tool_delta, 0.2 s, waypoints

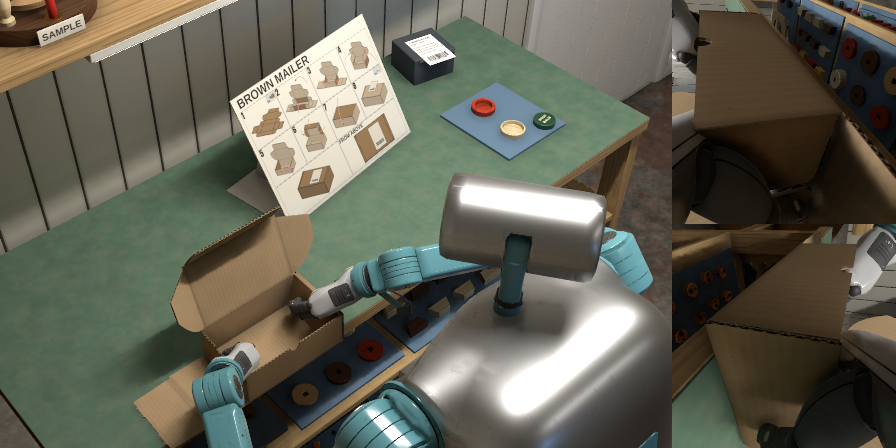R -59 1377 1218, -43 66 61, -81 1 -58, 18, tips 16 34 123, 21 68 125, 4 66 125. L -216 1399 1084, -51 70 50, -68 3 -73, 0, tips 14 -37 124, 20 -48 125, 4 -50 124. Base. Camera 2197, 0 69 72, 100 1 0

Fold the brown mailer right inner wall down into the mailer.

R496497502501500500485t501512496i499484496m500495498 L511503512499501501500t505471487i499517491m501507496 B500500500
